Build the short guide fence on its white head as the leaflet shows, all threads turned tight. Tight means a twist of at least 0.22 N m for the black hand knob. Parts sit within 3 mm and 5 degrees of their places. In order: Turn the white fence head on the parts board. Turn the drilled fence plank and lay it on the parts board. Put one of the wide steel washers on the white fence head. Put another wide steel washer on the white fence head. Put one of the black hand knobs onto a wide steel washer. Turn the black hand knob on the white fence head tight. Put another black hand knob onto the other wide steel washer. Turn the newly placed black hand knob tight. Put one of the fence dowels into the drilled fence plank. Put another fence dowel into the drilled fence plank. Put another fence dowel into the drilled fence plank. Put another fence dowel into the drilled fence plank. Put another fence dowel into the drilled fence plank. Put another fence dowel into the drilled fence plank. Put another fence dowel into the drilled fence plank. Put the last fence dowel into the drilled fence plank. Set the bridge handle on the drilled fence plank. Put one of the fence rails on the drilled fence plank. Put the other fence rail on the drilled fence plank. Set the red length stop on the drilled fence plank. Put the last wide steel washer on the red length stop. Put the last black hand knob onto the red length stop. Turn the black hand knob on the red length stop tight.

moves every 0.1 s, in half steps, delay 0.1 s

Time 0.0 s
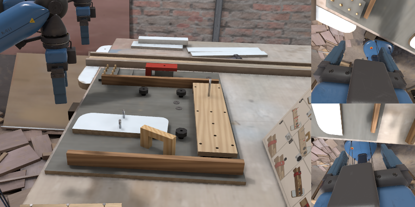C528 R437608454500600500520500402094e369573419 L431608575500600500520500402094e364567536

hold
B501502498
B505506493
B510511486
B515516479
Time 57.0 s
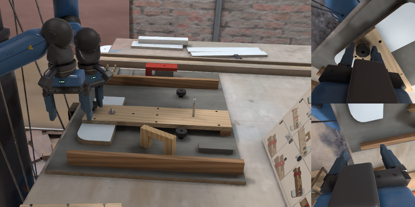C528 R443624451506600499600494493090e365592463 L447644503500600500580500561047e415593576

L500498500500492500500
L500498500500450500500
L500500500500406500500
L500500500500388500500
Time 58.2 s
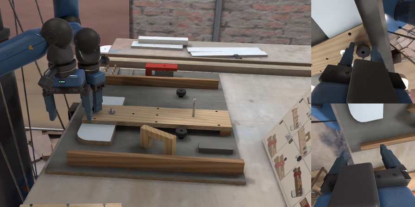C528 R443624451506600499600494493090e365592463 L447644503500600500409500542047e415593576

L500498500500386500500
L500500500500386500500
L500500500500384500500
L500500500498384501500
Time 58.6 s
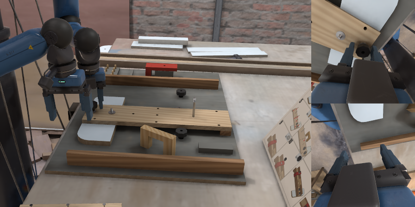C528 R443624451506600499600494493090e365592463 L447644503501600500410501456047e416593576

L500500500498384501500
L498500501500384500500
L500500500500384500500
L500500500500384500500
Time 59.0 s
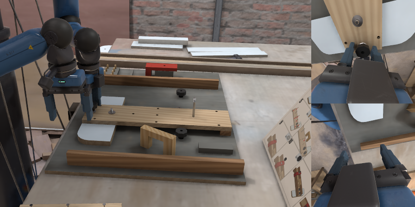C528 R443624451506600499600494493090e365592463 L447644503501600500477500403047e416593576

L500498500498384501500
L500498500498384501500
L500500500500384500500
L500500500500384500500
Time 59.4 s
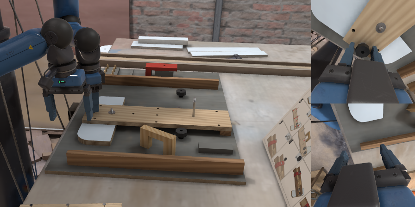C528 R443624451506600499600494493090e365592463 L447644503500600500562500422047e415593576

L500500500500394500460
L500500500500434500460
L500500500500478500460
hold
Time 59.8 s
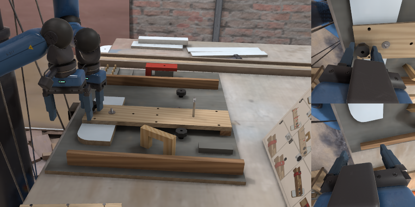C528 R443624451506600499600494493090e365592463 L447644503500600500596500473047e415593575

L500500500500500500500
L500500500500500500463
L500500500500508500500
L500500500500550500500
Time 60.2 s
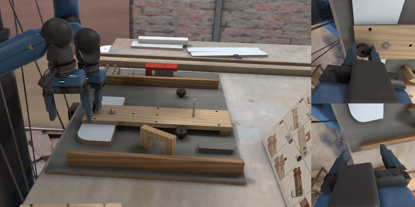C528 R443624451506600499600494493090e365592463 L447644503500600500596500472037e416593575

L500500500500594500500
L500500500500612500500
L500500500500614500500
L500500500500616500500
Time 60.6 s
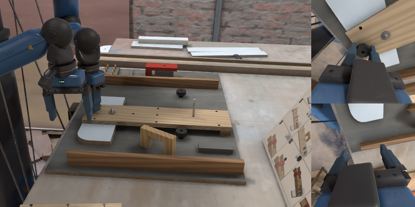C528 R443624451506600499600494493090e365592463 L447644503500600500556500417037e415593576

L500500500500616500500
L500500500500616500500
L500500500500616500500
L500500500500616500500
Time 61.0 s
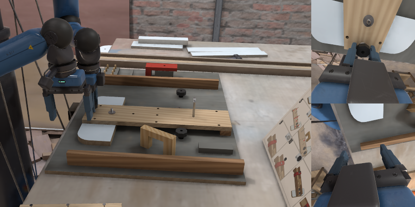C528 R443624451506600499600494493090e365592463 L447644503500600500470500404037e415593576

L500500500500616500500
L500500500500616500500
L500500500500616500500
L500500500500616500500
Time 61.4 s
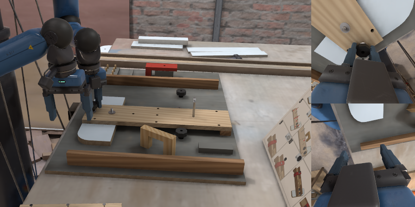C528 R443624451506600499600494493090e365592463 L447644503500600500407500463037e415593576

L500500500500616500500
L500500500500616500500
L500500500500616500500
L500500500500616500500
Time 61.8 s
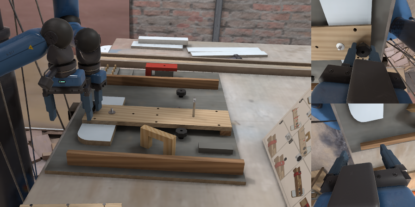C528 R443624451506600499600494493090e365592463 L447644503500600500413500550037e415593576

L500500500499616498500
L500500500499616498500
L500500500500616500500
L500500500500616500500
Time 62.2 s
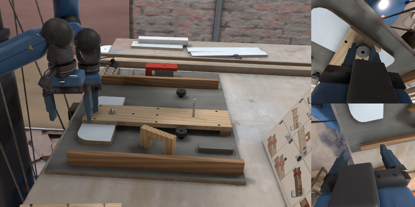C528 R443624451506600499600494493090e365592463 L447644503500600500484500599037e415593576

L500500500500616500500
L500500500500616500500
L500500500500608500500
L500500500500566500500
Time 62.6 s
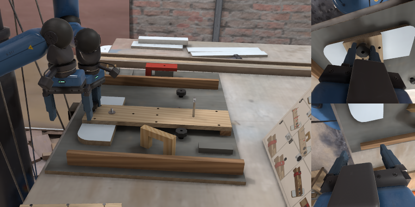C528 R443624451506600499600494493090e365592463 L447644503500600500566500575037e415593575

L500500500500522500500
hold
hold
L500500500500500500510
hold
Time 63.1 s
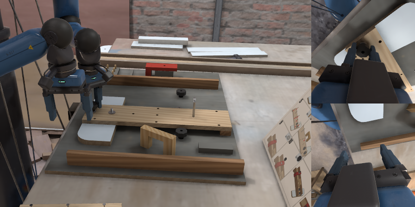C528 R443624451506600499600494493090e365592463 L447644503500600500579500561037e415593575

hold
hold
L500498500500492500500
L498498501500450500500
